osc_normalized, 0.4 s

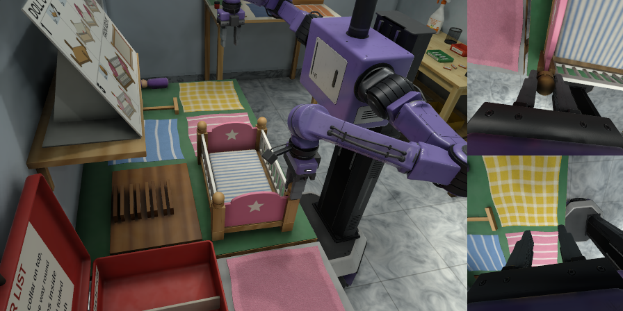R 349 -370 252, 0 0 -100, -100 -9 0, 43. L 374 356 153, 1 0 -100, -8 -100 0, 29. Base. Camera 734 933 793, -24 -73 -63, -96 27 5

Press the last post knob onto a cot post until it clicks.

[0.000, 0.000, 0.000, 0.000, 0.000, 0.000, 0.08, -0.002, -0.002, -0.017, 0.000, 0.000, 0.000, 1.00, 0.000, 0.000, 0.000]
